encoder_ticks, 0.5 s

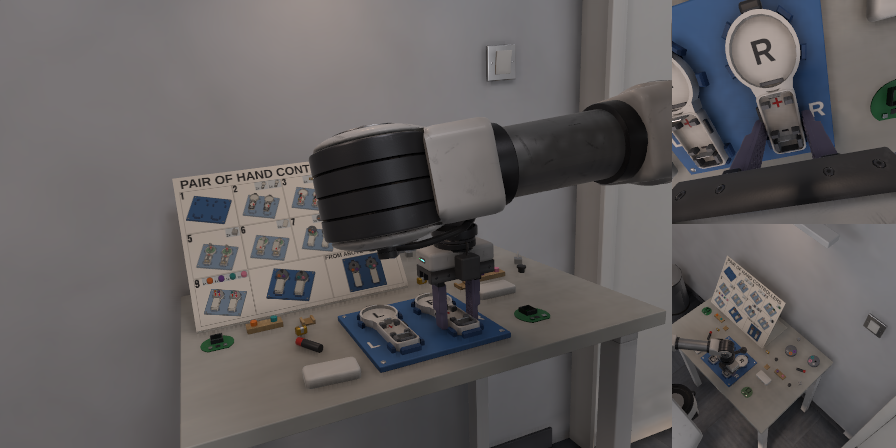R joints -89 88 103 135 101 83 -46, 548 125 25, -1 0 -100, -1 -100 0, 44. Torso joints 594. Base. Camera -54 492 361, 93 -28 -23, -31 -95 -9
1030,3044,3219,3581,3194,2990,1526,44,594,0,0,2048

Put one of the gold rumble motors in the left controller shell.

1009,3071,3147,3543,3121,3019,1583,44,594,0,0,2048
